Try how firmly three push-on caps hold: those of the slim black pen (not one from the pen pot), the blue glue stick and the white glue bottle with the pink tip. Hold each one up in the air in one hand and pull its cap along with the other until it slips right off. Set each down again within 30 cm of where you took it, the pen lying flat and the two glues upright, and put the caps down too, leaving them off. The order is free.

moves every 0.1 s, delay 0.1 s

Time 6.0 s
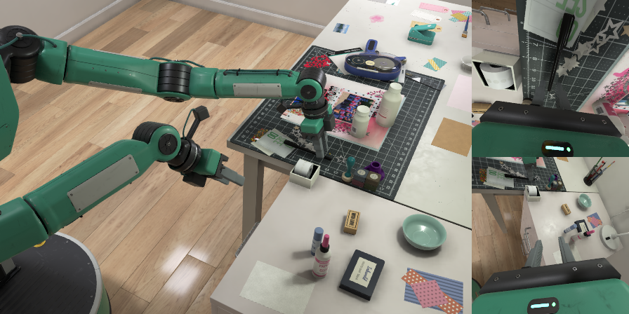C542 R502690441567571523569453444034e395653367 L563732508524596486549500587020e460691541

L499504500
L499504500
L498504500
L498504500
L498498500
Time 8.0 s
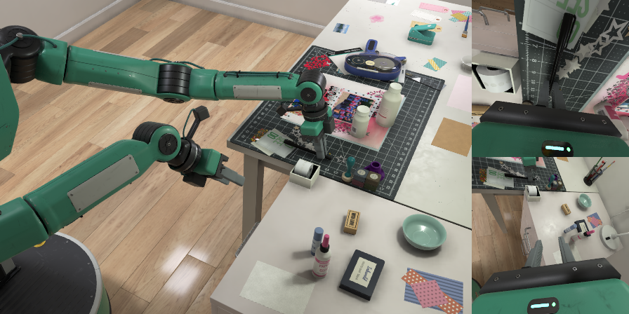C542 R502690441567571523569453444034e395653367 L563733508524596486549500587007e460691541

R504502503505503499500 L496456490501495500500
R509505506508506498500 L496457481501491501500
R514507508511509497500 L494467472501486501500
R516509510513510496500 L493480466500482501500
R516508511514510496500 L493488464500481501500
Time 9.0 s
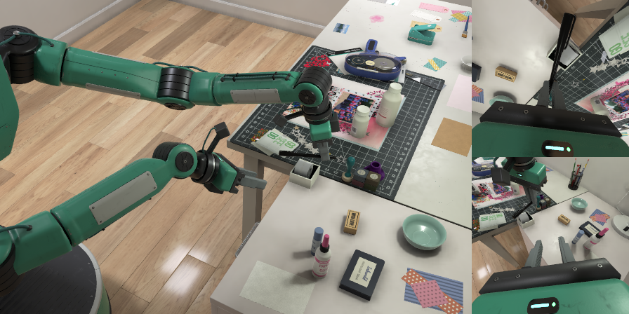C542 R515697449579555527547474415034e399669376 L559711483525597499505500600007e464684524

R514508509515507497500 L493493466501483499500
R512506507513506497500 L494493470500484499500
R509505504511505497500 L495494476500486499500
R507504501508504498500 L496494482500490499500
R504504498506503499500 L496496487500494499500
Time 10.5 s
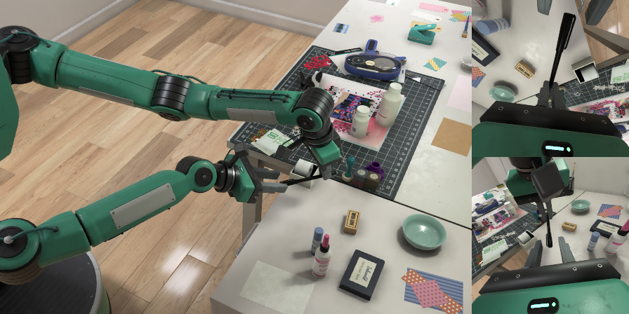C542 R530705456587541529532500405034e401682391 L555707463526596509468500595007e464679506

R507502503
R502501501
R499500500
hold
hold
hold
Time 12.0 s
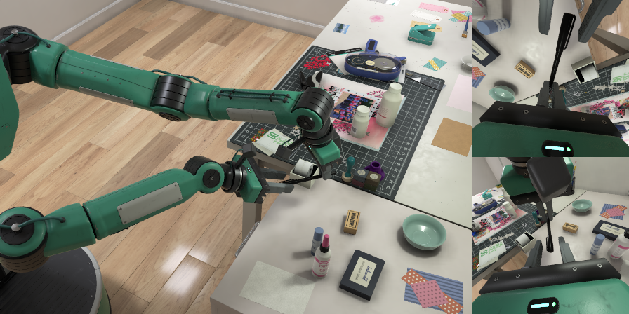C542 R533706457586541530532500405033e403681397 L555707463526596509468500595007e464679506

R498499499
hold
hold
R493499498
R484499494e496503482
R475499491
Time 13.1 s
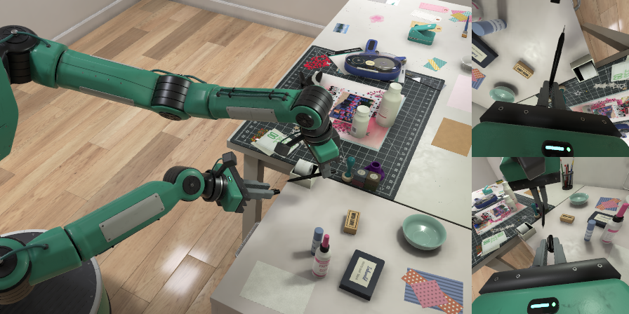C542 R522711452585543529533500405013e398686383 L555708466527596508473500596007e464680508

R518541498498500504500 L504506532499517502500
R512536499499500503500 L504505534499518501500
R505529498 L503505534500518500500e500504529
R501520499 L503504534500518500500
R499511499 L503505534499518500500
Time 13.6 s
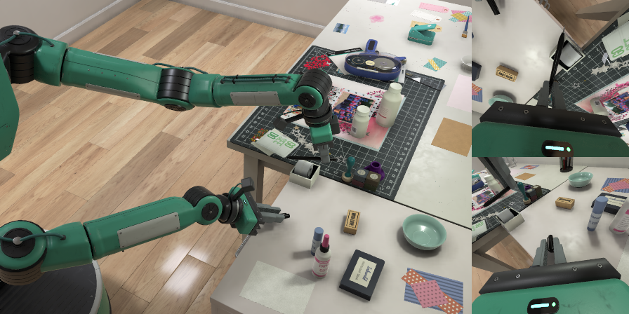C542 R529730451583549529533500405013e400689395 L559712483526597499505500600007e464684523

L503505534499518500500
L503507534500518499500
L503508534500518499500
L504515532499517499500
L503525528499515499500
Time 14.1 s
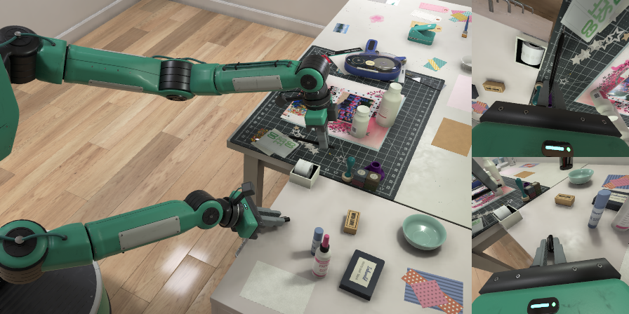C542 R529732451583548529533500406013e400690397 L562716501524596490537500593007e462686536

L501532520500511499500
R497499500 L500532512500506499500
L499525504500502499500
L498518500
L498510500
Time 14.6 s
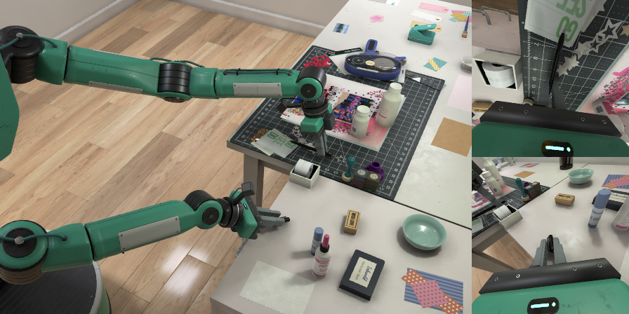C542 R529732451583548529533500405013e400691396 L563732508524596486549500587007e460691541

L499504500
L499499500
hold
hold
hold
hold
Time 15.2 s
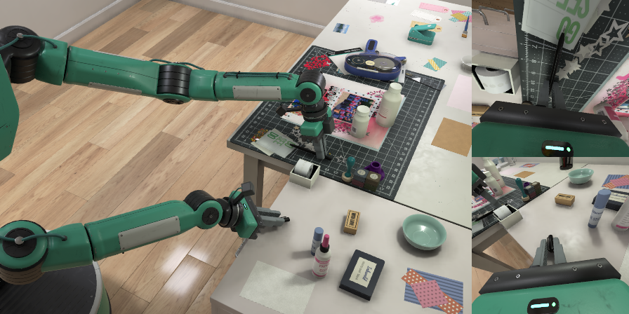C542 R529732451583548529533500406013e400691396 L563734508524596486549500587007e460692541

R498500500500501500500 L498499500
R498503500 L499500499
R498504500
R498504499
R498498500
hold
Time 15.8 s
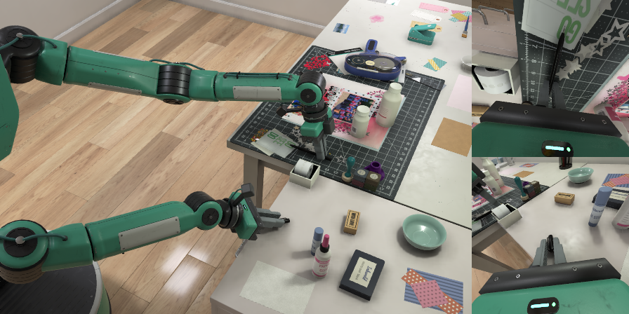C542 R529733451583548528532500405013e400691397 L563734508524596486549500587007e460692540

R498498499
hold
hold
R497498500
R497498500500500500517 L498498500500500500537
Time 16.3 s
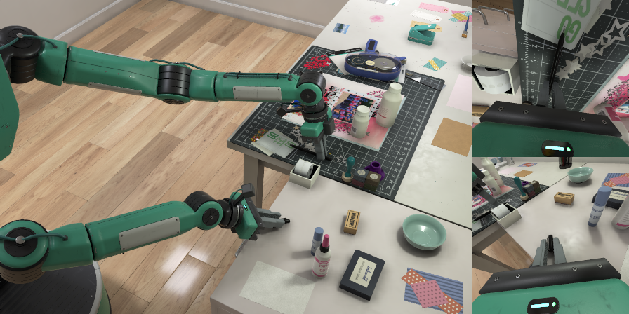C542 R529733451583549528532500405013e400691397 L563734508524596486549500587007e460692540

hold
hold
hold
L498496500
R498496500 L498486499
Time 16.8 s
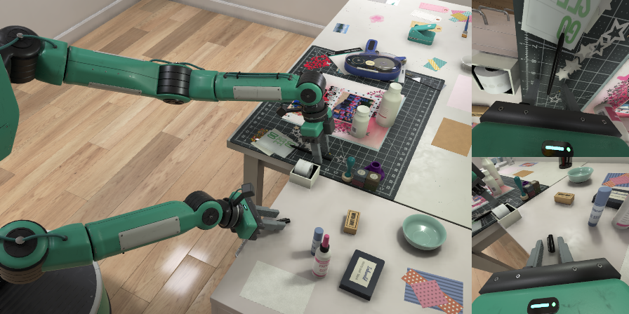C542 R529733451583549528532500405030e400691397 L563734508524596486549500587044e460692540

R498493500 L498473497499498500500
R497491500 L497460492496493501500
R497489499 L495455487492489502500
R497487499 L494458483490487503500
R497486498499499500500 L493467482489485504500
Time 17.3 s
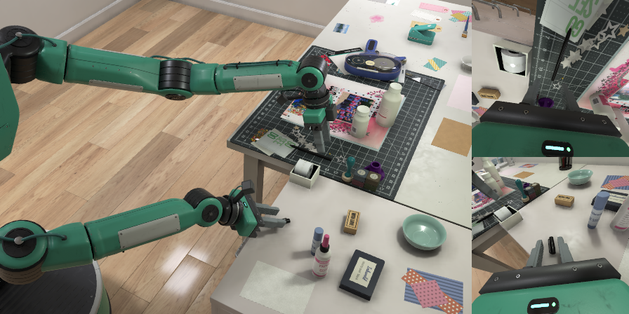C542 R529730451583549528532500405030e400690396 L562720505524596483541506591044e461688540

R497485498 L494477481489485505500
R497483497499499501500 L494485481489485505500
R497483496499498501500 L494492481489485506500
R496482494499497502500 L494496482490485506500
R496482493499497502500 L494498482490485506500
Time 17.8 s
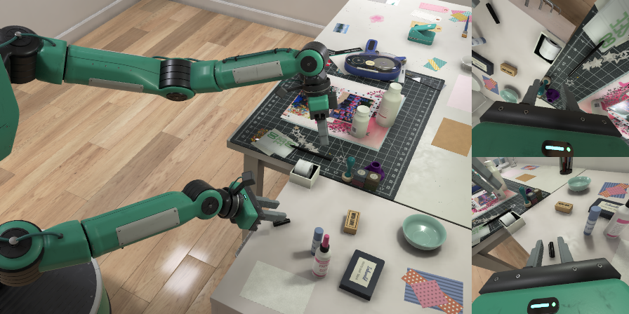C542 R529723450582550529534499406030e401686392 L560709496521593470514527595044e462687537

R495483493499496502500 L493498482489485506500
R495483492499496502500 L493498481489486507500
R495484490499496502500 L494498482490486507500
R495484490499496502500 L494497482490486507500
R495484491498495502500 L494497482490486508500
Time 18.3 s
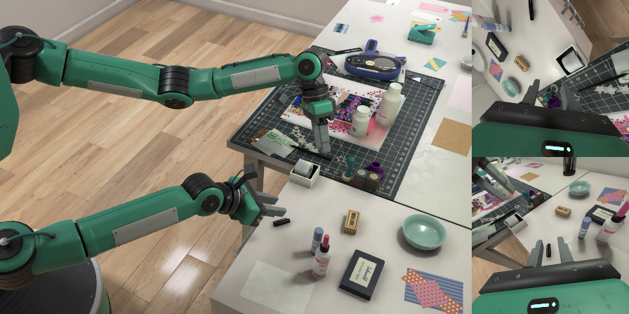C542 R527714446577554533540499408030e401680387 L557709487519589459484545588044e461691533

R495484491498495502500 L494498482490486509500
R495484491499495502500 L494498482490486509500
R496484491499495502500 L494498481489486509500
R495484491499495502500 L494497481489487509500
R495484490499496502500 L494497482490487509500
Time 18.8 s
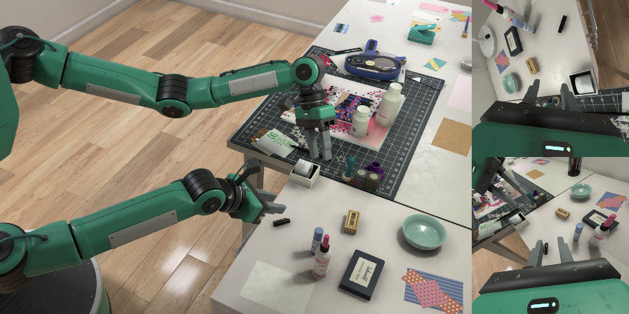C542 R526707441572558538548498412030e400676383 L555708477518583447455555571044e460695529

R495484490499496501500 L494498482491487510500
R495484490499495501500 L494498482490488511500
R495484491499495502500 L494497482490488511500
R496485491499495502500 L494497482490488511500
R496486492499496502500 L494497483490488511500
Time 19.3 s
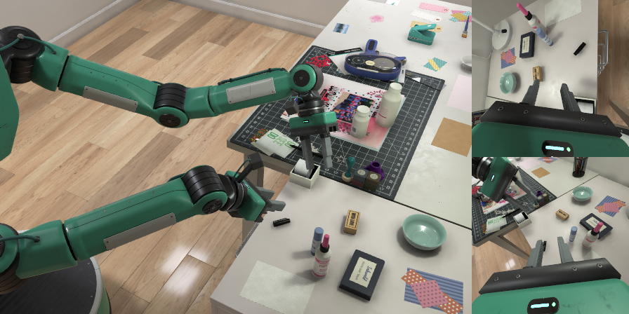C542 R524699436567561543556498417030e400672380 L552708468515576437431554548044e459699524

R495486492499496501500 L494498482491489512500
R495486492500496501500 L494497482491489512500
R496488492500496501500 L494496482490489512500
R496489493500497501500 L494498482490489513500
R496489495499497501500 L494498482491490513500
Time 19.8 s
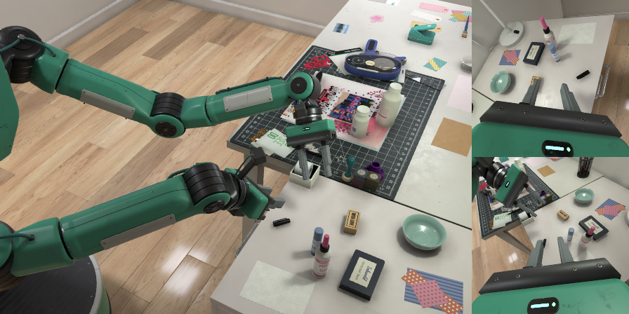C542 R523692432562563548562499421030e400669379 L550707459514567427412542522044e457703518

R496489494499497501500 L493500482491490513500e498505491
R497491495500497500500 L493504483491490514500
R497493495500498500500 L494511483491491514500
R497493496500498501500 L495517483491492513500
R497493496 L495522483491492513500
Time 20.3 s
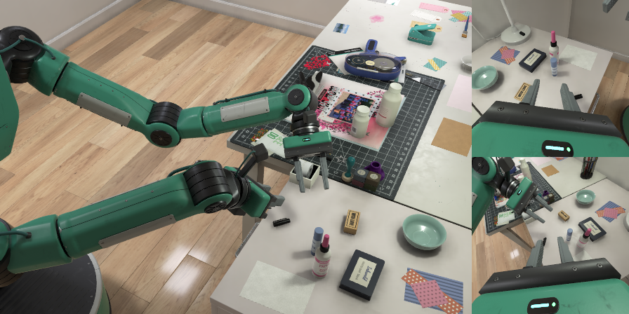C542 R522688430558564550566499425030e400666379 L547709450512558419402520500044e454707513

R497494497500498500500 L495523483493493512500
R497495497 L496521483495495509500
R497495498500499500500 L498515485497497505500
R498496499 L499509488498498502500
R498497499 L499503493
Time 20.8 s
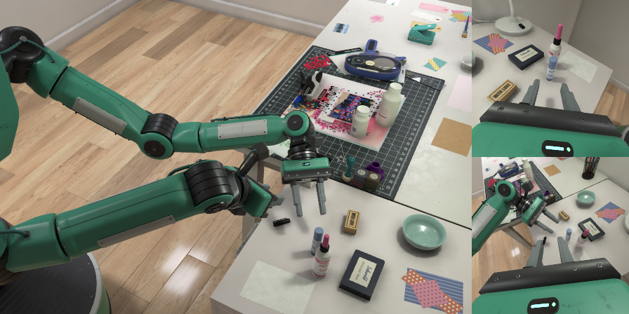C542 R521686428556564552568500427030e400665379 L546721442510550414401501489044e451712508

hold
L499498499500500500500
hold
hold
R498499500
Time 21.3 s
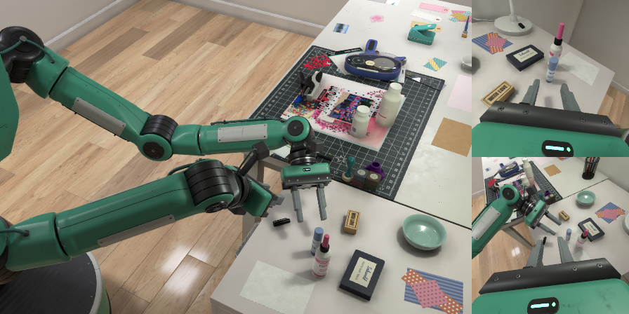C542 R521685428556564552568500427030e400665379 L546722440511550414401500488044e450712507

L499499499
L500503492
L501508484
L501512477
L502513473
L502512475
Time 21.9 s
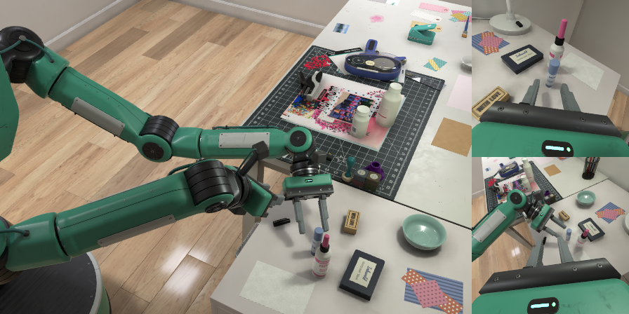C542 R521685428556564552568500427030e400665379 L547725434510550414401500488044e451710503

L502510479
L501507484
L500504489501499500500
L499502495
hold
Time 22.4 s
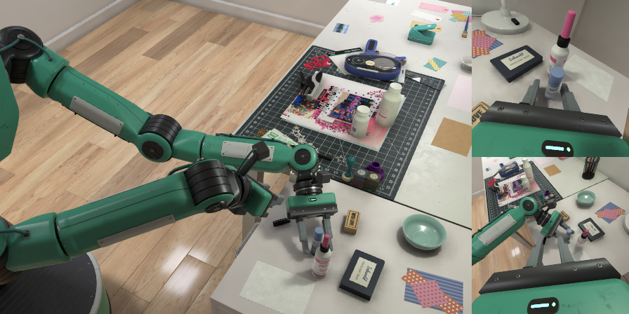C542 R521685428556564552568500427030e400665379 L548731423511550414401500488044e453705498

hold
hold
R498499499500500500506 L498498500500500500460
L498498500500500500460
L498498500500500500468
hold
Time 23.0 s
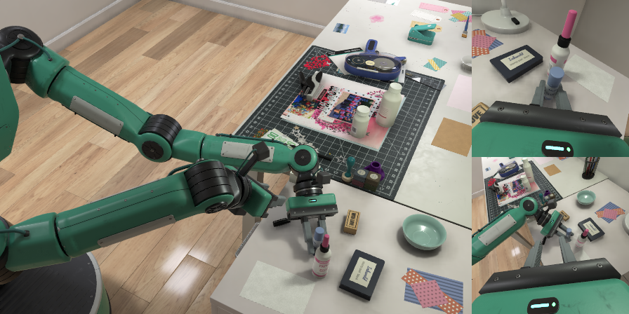C542 R521686428556564552568500427036e400665379 L548731423511550414401500488019e453704497

R498498500 L497492500
R499498499 L496480500500501500500
R499498498500499500500 L489468499500503500500
L477459498501507500500
L464462498501512500500
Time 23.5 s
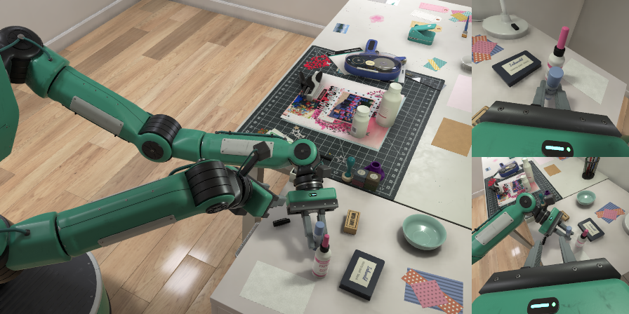C542 R522685427556565552568500427036e400664379 L547724423509551414401500489018e452705497

L454469498500515500500
L452478498499516500500
L458483498499514500500
L468486499499511500500
L478491499499508500500
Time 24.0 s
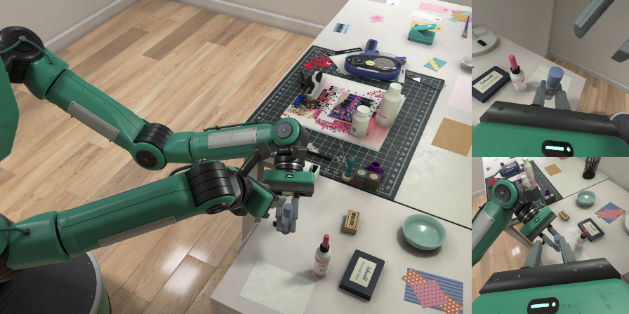C542 R522685427556565552569500427036e401664380 L526710423490551414401500512018e448712497

L486494499499505501500
L493496499
hold
L498498500
hold
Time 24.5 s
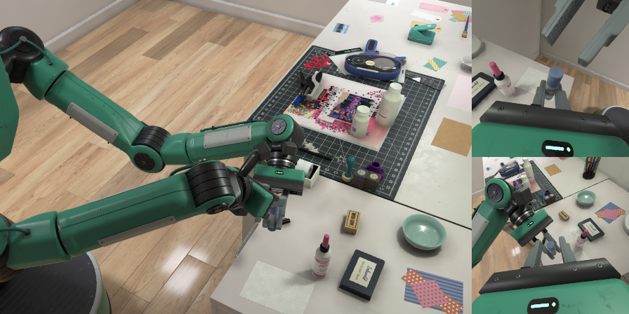C542 R522685427556565552569500427036e401664380 L520707423483550415402500519018e447714497

hold
hold
R499505502
R499512504500501500500
R499516505
R499516503
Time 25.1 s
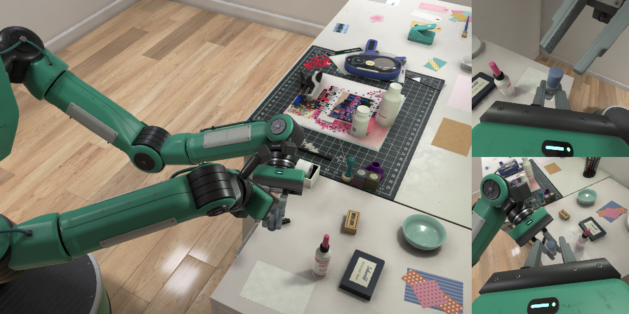C542 R522688428556565552568500427036e401666380 L520707423483550415402500519018e447714497

R499513501
R498509500
hold
R498500499
hold
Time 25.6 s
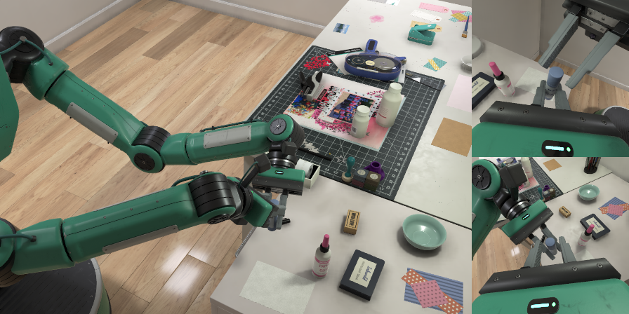C542 R522694429556565552568500427036e401669381 L520707423483550415402500519018e447714497

hold
R498499500500500499464
hold
hold
hold
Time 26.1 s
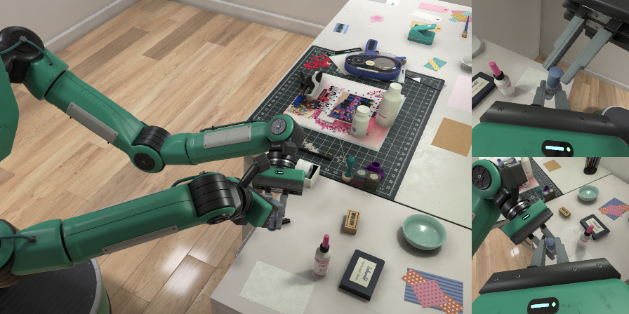C542 R522694429556564552568499427019e400669380 L520707423483550415402499519018e447714497

R498497500
R498489500
R498480500
R498471500501500500500
R498469499501501499500 L499506501
R498496497500504500500 L505502502501497499500
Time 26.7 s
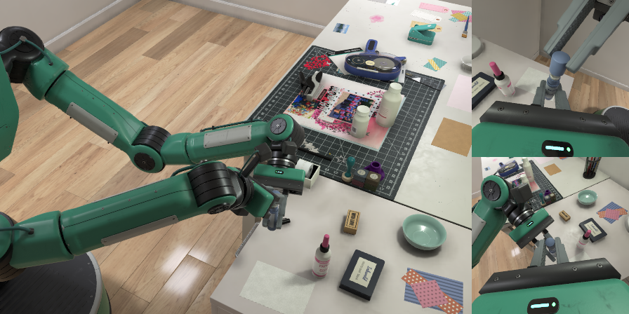C542 R522686429556564552568500427019e401665381 L520707423483550415402499519018e447714497

R499521496500507500500 L513505505502493499500
R500541495500508500500 L521509509503488499500
R501549494500509500500 L527511512503484500500
R500552495501510500500 L531511514502483499500
R500551495501509500500 L531511514501483499500
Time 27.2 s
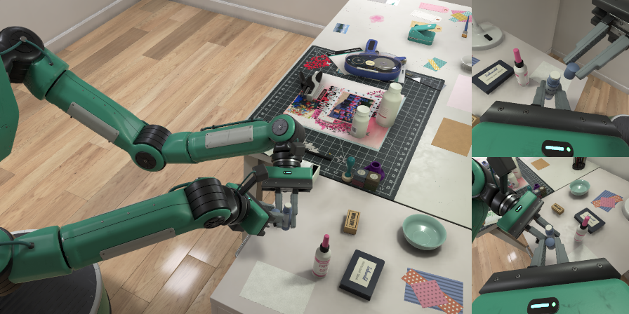C542 R523702427563565544557500418019e399671378 L530712427499553415400500501018e447714499

R500549496500508499500 L531512514500482499500
R500546496500507499500 L530513513499482499500
R499539498 L529516513498483499500
R499531498500502500500 L525519511498486499500
R498522500 L517522508498490499500
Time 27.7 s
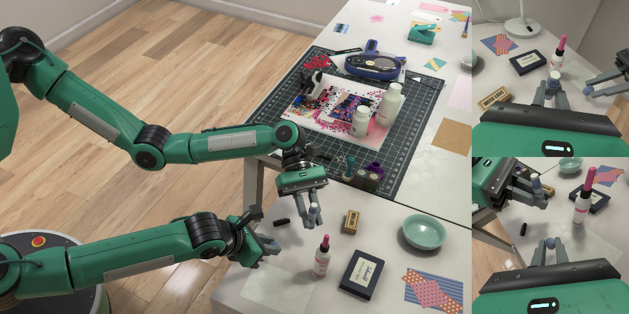C542 R524726425568564537548500412019e397684378 L547720434525552418404500471018e446716501

R498514500 L508524504499495499500
R498506500 L502520501500498499500
R498501499 L499513500
L498505500
hold
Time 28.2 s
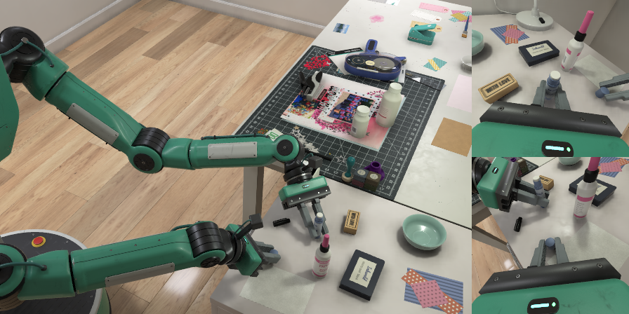C542 R524732425568564536547500412019e397687381 L551730436531550419407501464018e445719502

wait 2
R498500500 L499499500500500501500
R498502499499501500500 L499501500
R498504499
R498504500500500500500 L498499499
R498499500500500500500 L499498500
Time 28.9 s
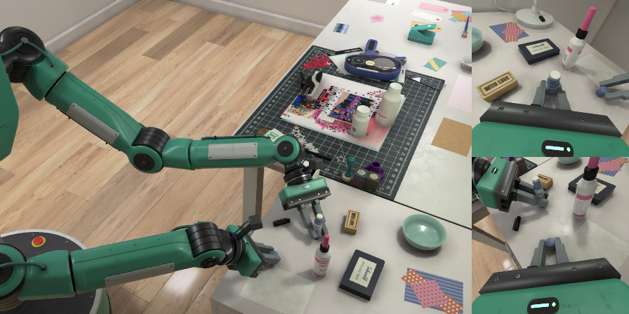C542 R524733425568564535547499412019e397687381 L551731436531551419407500464018e445719502

L499499500
hold
hold
hold
hold
R498499500500500500517 L499498500500500500536
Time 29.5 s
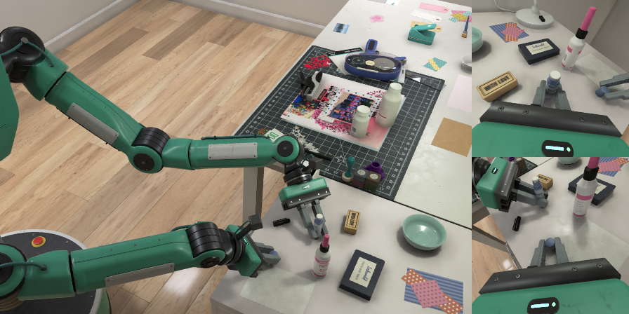C542 R524733425568564535547499412019e397687381 L551731436531551419407500464018e445719502

hold
hold
hold
R498496499 L498497501
R498490499 L494492509
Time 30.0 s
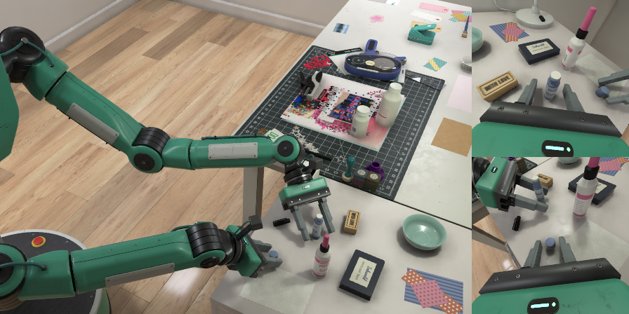C542 R524733425568564535547500412036e397687381 L551731436531551419407500464054e445719502

R498482499 L490485518
R497473497501499500500 L487472524500499500500
R496466495501498501500 L487460524501498500500
R495462490500497501500 L489451514501497500500
R494461487500496500500 L491448501501495501500
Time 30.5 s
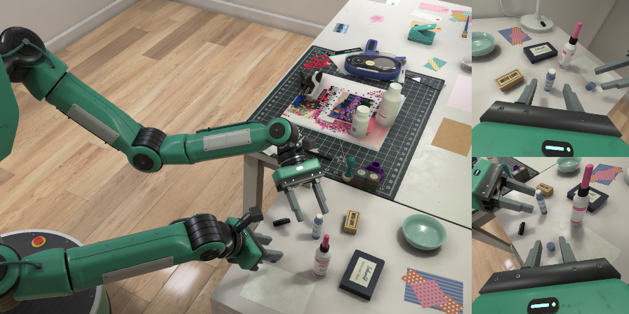C542 R523723424567564537548501412036e397683377 L547721445532551420407500463054e443723507

R493462483500495500500 L492452488502491501500
R492462483500494500500 L491462480503487502500
R493461483500494500500 L490477475503484501500
R493462483500494500500 L489491475502482501500
R493462482500494500500 L489500474501481500500
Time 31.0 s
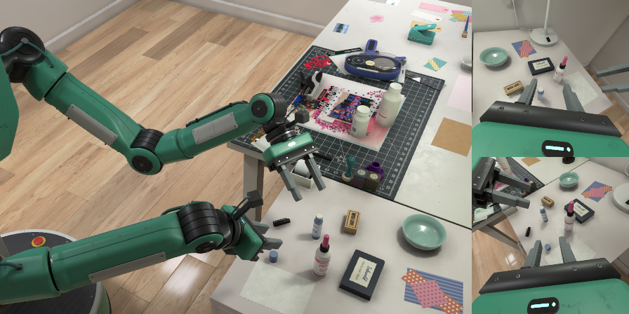C542 R521704416563565543555501417036e395674370 L543700440545555430416500446054e443720500

R492463482500494500500 L489500473500481499500e476509460
R492463483500495500500 L488500473499482498500e468507448
R493465483500495500500 L488504473499482497500e463505444
R494468485500495500500 L490518477499484497500e461508455
R494473488500496500500 L492532482498487497500
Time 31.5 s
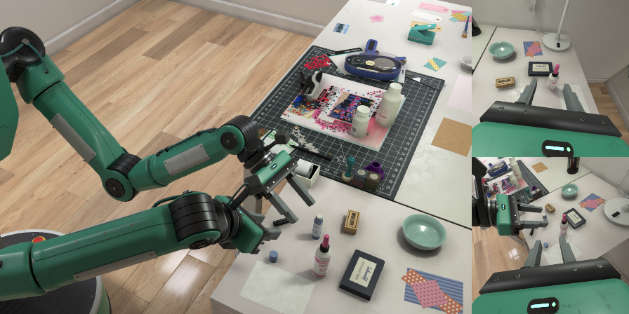C542 R518685407559565549564500423036e395665366 L537700427567553448439500421054e429725479

R495477491500497500500 L497537487498491498500
R496481493500498500500 L502532491499494498500
R497486495500498499500 L506521493
R497491496 L506512495
R498495498500499500500 L504504498
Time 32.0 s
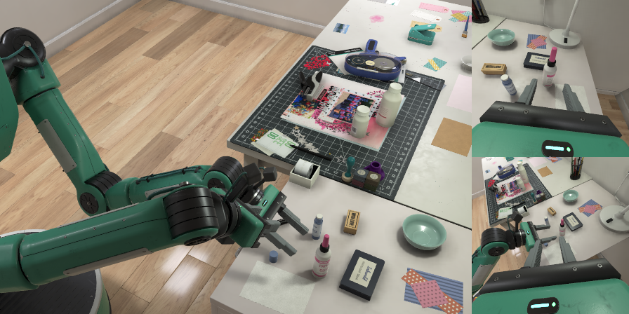C542 R516674402556564552568501427036e394659365 L536716420576550458451500413054e417730472

L501501499
hold
hold
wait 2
L499499501
R499499501 L500500501
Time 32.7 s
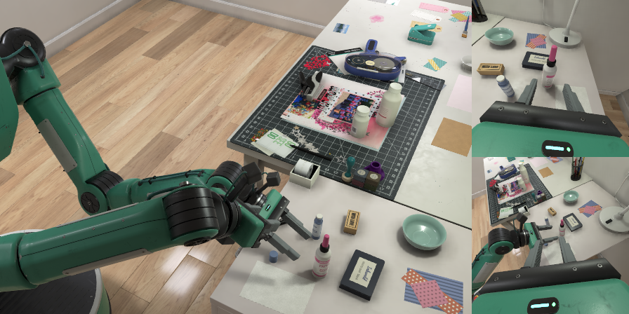C542 R516673401555565553569501427036e395659366 L538717419576550458451500413054e418729472

hold
hold
L499498501
hold
L500499500500499500500
L507504497
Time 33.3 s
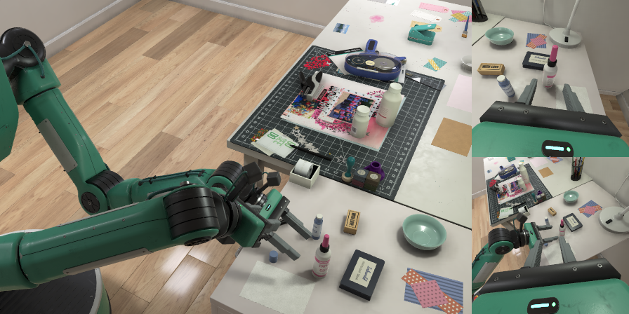C542 R516673401555565553569501427036e395659366 L538718419576550458451500413054e418729472

L514508494
L520512492
L523513491
L522513491499499500500e514482493
L518510493e512482492
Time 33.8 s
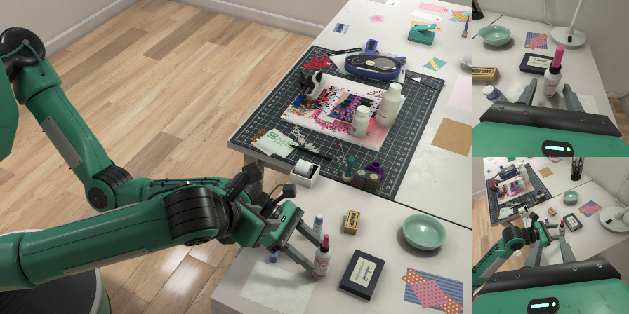C542 R516673401555565553569501427036e395659366 L547724415576550458452500412054e423725471

L512506493
L508504497
L504502499
hold
hold
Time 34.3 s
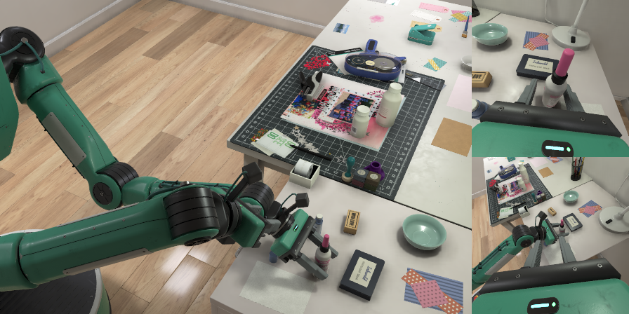C542 R516673401555565553569501427036e395658366 L553727412576550458452500412054e427720469

hold
R498499501500500500496 L499499500500500500460
L499499500500500500460
L499498500500500500460
R499499500
R498499500 L499491500
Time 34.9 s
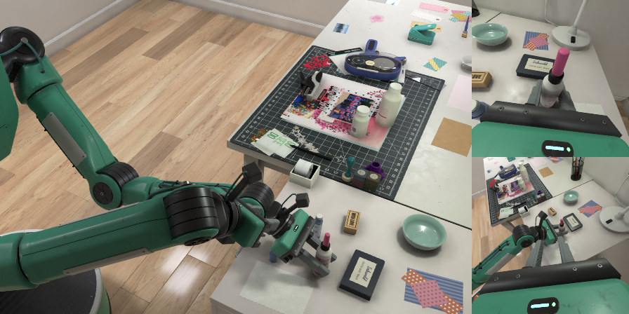C542 R516673401555565553569501427032e395658366 L553727412576550458452500412031e427719469

R497498500500501499500 L498479500
R496498500 L491468496501504500500
L481464491502509502500
L472469487502514503500
L466478485502517503500e499502501
